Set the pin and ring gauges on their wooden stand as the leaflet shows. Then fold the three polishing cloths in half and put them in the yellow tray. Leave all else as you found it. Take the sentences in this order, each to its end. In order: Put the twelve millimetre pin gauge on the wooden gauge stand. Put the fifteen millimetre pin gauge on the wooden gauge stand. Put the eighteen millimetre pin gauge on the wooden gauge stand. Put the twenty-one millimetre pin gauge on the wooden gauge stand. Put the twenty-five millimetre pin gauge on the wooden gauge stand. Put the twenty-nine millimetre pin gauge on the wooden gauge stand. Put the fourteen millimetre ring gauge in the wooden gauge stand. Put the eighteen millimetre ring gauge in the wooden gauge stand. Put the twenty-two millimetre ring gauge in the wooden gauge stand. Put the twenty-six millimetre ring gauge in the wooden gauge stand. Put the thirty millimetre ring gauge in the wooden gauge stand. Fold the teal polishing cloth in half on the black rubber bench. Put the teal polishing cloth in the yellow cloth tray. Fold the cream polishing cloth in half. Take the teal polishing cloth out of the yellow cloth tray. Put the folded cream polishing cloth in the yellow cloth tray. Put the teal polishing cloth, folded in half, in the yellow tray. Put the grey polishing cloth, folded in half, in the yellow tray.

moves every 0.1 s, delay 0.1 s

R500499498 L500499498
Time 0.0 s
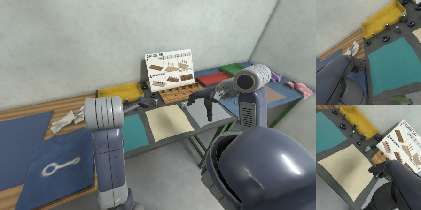C542 R546594344500600500445500584096t515488623i521606624m504606625r487607622l472604602e586609296 L460596319500600500555500416096t515512623i521394624m504394625r487393622l472396602e475611259 E466541

L498499495
L494499490e506501495
L490500483e511502492
L487500477e513502490
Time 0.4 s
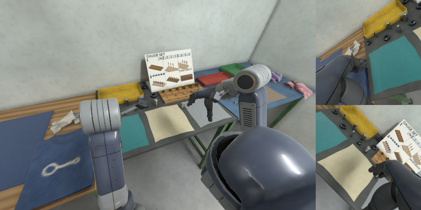C542 R546594344500600500445500584096t515488623i521606624m504606625r487607622l472604602e586609296 L459596317500600500555500416096t515512623i521394624m504394625r487393622l472396602e476612258 E466541

L484499472e514502489
R499499499 L483499470e515500490
L483500470e514499491
L482499470e513497493
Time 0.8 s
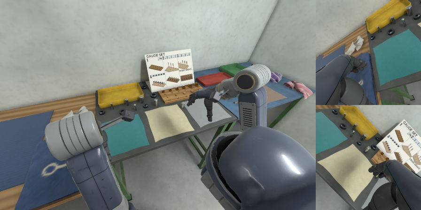C542 R546594344500600500445500584096t515488623i521606624m504606625r487607622l472604602e586609296 L452596305500600500555500416096t515512623i521394624m504394625r487393622l472396602e482612253 E466541

L482499469e512495495
L483499469e512495496
L483499470e510493498
L484499472e510491500
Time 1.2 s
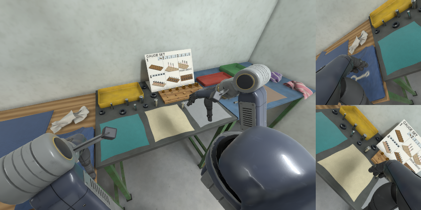C542 R546594344500600500445500584096t515488623i521606624m504606625r487607622l472604602e586609296 L444596292500600500555500416096t515512623i521394624m504394625r487393622l472396602e488611250 E466541

L487500477e512489500
L490500483e513488500
L494499489e509491500
L497499494
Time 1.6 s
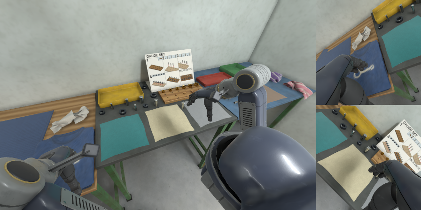C542 R546594344500600500445500584096t515488623i521606624m504606625r487607622l472604602e587609296 L438596284500600500555500416096t515512623i521394624m504394625r487393622l472396602e493606250 E466541

hold
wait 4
L500499498
hold
L499500498
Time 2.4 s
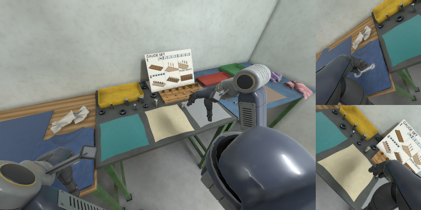C542 R546594344500600500445500584096t515488623i521606624m504606625r487607622l472604602e586609296 L438596283500600500555500416096t515512623i521394624m504394625r487393622l472396602e493605250 E466541

L499500498
hold
L499499497
L493499493e505492503
L487500488500499500500e509484505
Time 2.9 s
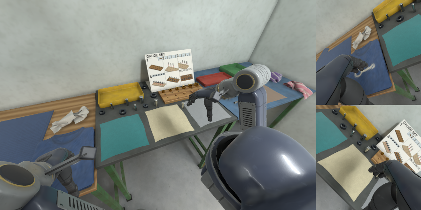C542 R546594344500600500445500584096t515488623i521606624m504606625r487607622l472604602e586609296 L438596283500600500555500416096t515512623i521394624m504394625r487393622l472396602e493605251 E466541

L481500483e510477510
L475499479501498500500e508470516
L471499476e503463522
L470500474500498500500e496457526
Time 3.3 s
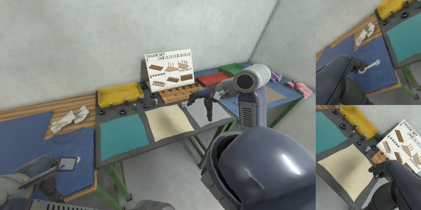C542 R546594344500600500445500584096t515488623i521606624m504606625r487607622l472604602e586609296 L429596277500600501556500417096t515512623i521394624m504394625r487393622l472396602e497595256 E466541

L469500474499498500500e489452530
L469500474499498501500e481448529
L469500474500498501500e473447528
L469500473500498500500e462448527
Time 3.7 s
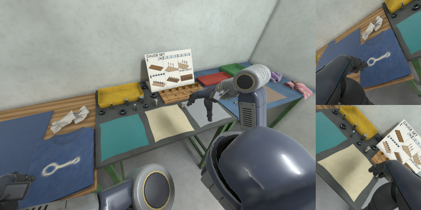C542 R546594344500600500445500584096t515488623i521606624m504606625r487607622l472604602e586609296 L416596266501600500559500419096t515512623i521394624m504394625r487393622l472396602e492574269 E466541

L469500473500498500500e452458525
L470500474500498501500e448468519
L471500475e448471513
L474499478499499500500e454470505
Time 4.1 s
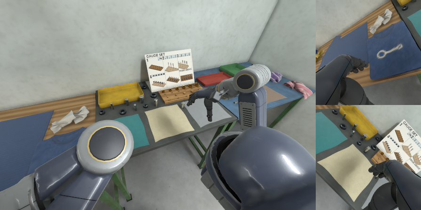C542 R546594344500600500445500584096t515488623i521606624m504606625r487607622l472604602e587609296 L402596255500600501561500421096t515512623i521394624m504394625r487393622l472396602e472554280 E466541

L480499482499498500500e467478501
L486499487
L493500492
hold
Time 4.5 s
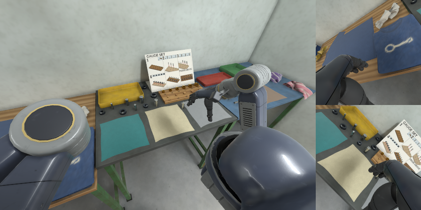C542 R546594344500600500445500584096t515488623i521606624m504606625r487607622l472604602e587609296 L393596248500600500563500422096t515512623i521394624m504394625r487393622l472396602e455544282 E466541

hold
hold
Le499507502
Le494518504
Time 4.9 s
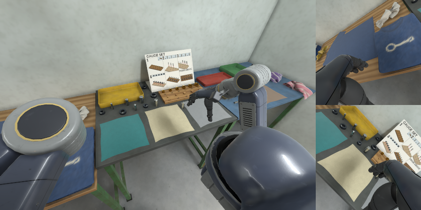C542 R546594344500600500445500584096t515488623i521606624m504606625r487607622l472604602e587609296 L393596248500600500563500422096t515512623i521394624m504394625r487393622l472396602e454544282 E466541

Le491525505
L499500499e493518503
Le497507501
hold
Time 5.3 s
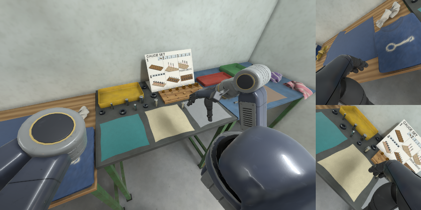C542 R546594344500600500445500584096t515488623i521606624m504606625r487607622l472604602e587609296 L393596248500600500563500422096t515512623i521394624m504394625r487393622l472396602e451552283 E466541

hold
B501499500
B505495500
B512487500
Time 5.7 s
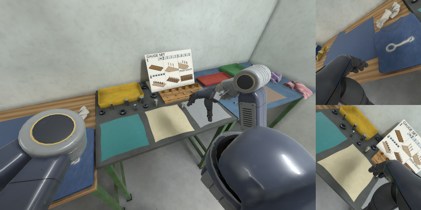C541 R546594345500600500445500584096t515488623i521606624m504606625r487607622l472604602e587609296 L393596248500600500563500422096t515512623i521394624m504394625r487393622l472396602e451552284 E466541

B520478500
B528471499
B534464499
L501500502500500500500 B539459499
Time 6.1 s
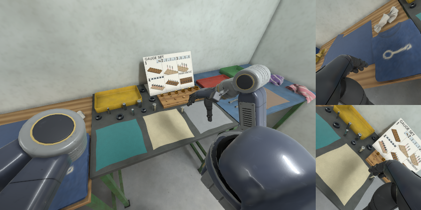C541 R546594345500600500445500584096t515488623i521606624m504606625r487607622l472604602e586609295 L393596248500600500563500422096t515512623i521394624m504394625r487393622l472396602e450553282 E466541

B542455499
B544453499
B544453500
B543455500
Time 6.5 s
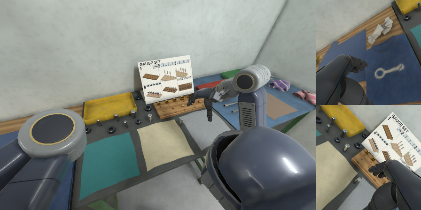C542 R546594345500600500445500584096t515488623i521606624m504606625r487607622l472604602e586609293 L393596248500600500563500422096t515512623i521394624m504394625r487393622l472396602e450552280 E466541

B540458499
B535462499
B529468499
R500498496 B523476500
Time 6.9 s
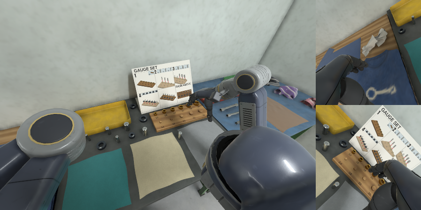C542 R546594344500600499445501584096t515488623i521606624m504606625r487607622l472604602e586609293 L393596247500600500563500422096t515512623i521394624m504394625r487393622l472396602e450552280 E466541

B516484500
B508492500
hold
hold
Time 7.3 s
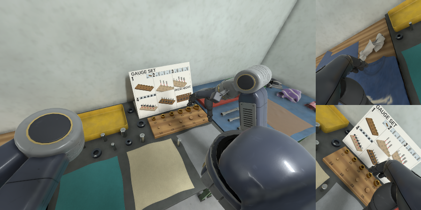C542 R546594343500600499445501584096t515488623i521606624m504606625r487607622l472604602e587609295 L393596247500600500563500422096t515512623i521394624m504394625r487393622l472396602e450552282 E466541

hold
hold
hold
hold
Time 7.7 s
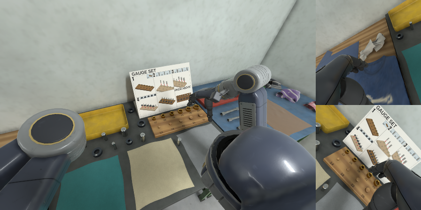C541 R547594344500600500445500584096t515488623i521606624m504606625r487607622l472604602e587609296 L393596248500600500563500422096t515512623i521394624m504394625r487393622l472396602e451552284 E466541

hold
hold
hold
L498499498500499500500
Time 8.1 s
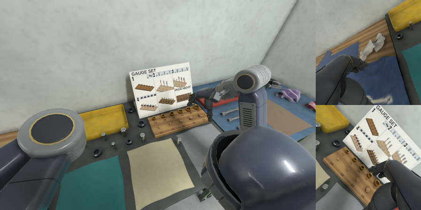C542 R546594344500600500445500584096t515488623i521606624m504606625r487607622l472604602e587609296 L393596248500600500563500422096t515512623i521394624m504394625r487393622l472396602e451552284 E466541

L495497498501497501500e497503500
L490494495502493502500e492508501
L485491493503490503500e488510501
L481489491504488504500e483512500
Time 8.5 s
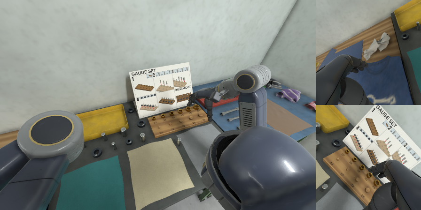C542 R546594344500600500445500584096t515488623i521606624m504606625r487607622l472604602e587609296 L389594247498600502568503427096t515512623i521394624m504394625r487393622l472396602e449554284 E466541

L479486489505486505500e481516501
L476482488506484506500e477519499
L474479486507482507500e475521497
L473477484508481508500e471524495
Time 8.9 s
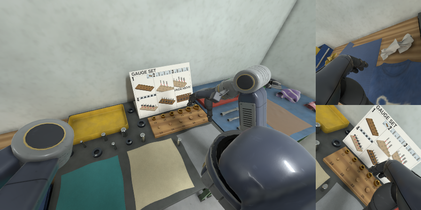C542 R547594344500600500445500584096t515488623i521606624m504606625r487607622l472604602e587609296 L379587243489599509582514445096t515512623i521394624m504394625r487393622l472396602e440560284 E466541

L473475483509481509500e468525491
L474473482509481509500e466528488
L475472483510482509500e465530485
L477473485510483509500e464532478
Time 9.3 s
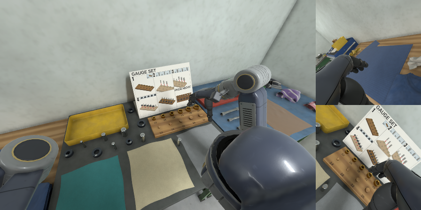C542 R547594344500600500445500584096t515488623i521606624m504606625r487607622l472604602e587609296 L367576237473595516591531474096t515512623i521394624m504394625r487393622l472396602e426571280 E466541

L479474486511485509500e464534475
L481476489511487509500e465535469
L482478492510489508500e467535464
L483481495509491507500e469534458
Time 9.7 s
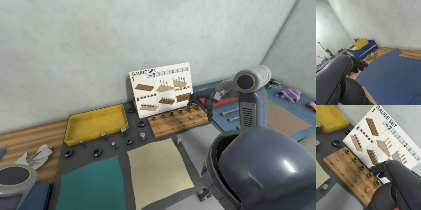C542 R547594344500600500445500584096t515488623i521606624m504606625r487607622l472604602e587609296 L357564232457587523589545500096t515512623i521394624m504394625r487393622l472396602e410585270 E466541

L485483499507495506500e471531454
L486484503504499507500e475526452
L488484506500504508500e478520451
L490483510496508508500e479514451
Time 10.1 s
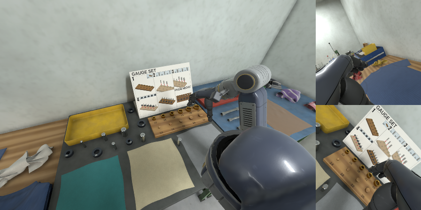C542 R547594344500600500445500584096t515488623i521606624m504606625r487607622l472604602e587609296 L350556233447581526584553508096t515512623i521394624m504394625r487393622l472396602e396598250 E466541

L492484514491511508500e481508451
L495488516487513508500e483504451
L497494517485514507500e486502450
L498501517484515504500e490500450
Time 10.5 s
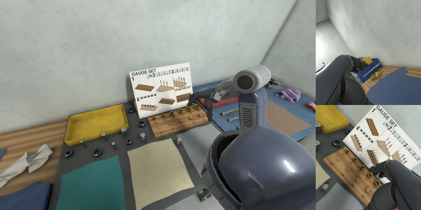C542 R547594344500600500445500584096t515488623i521606624m504606625r487607622l472604602e587609296 L347551240442578523577562485096t515512623i521394624m504394625r487393622l472396602e387602229 E466541

L499511515484515500500e494498450
L501519511485515497500e498498451
L502526507487514493500e502498454
L504531504488512491500e505497456
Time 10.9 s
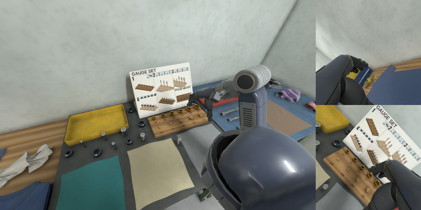C542 R547594344500600500445500584096t515488623i521606624m504606625r487607622l472604602e587609296 L347558246448584515572552454096t515512623i521394624m504394625r487393622l472396602e384601207 E466541

L506535500489510489500e508498458
L507535497491509487500e509497463
L508534494493508486500e511497465
L510533492494507486500e512497468
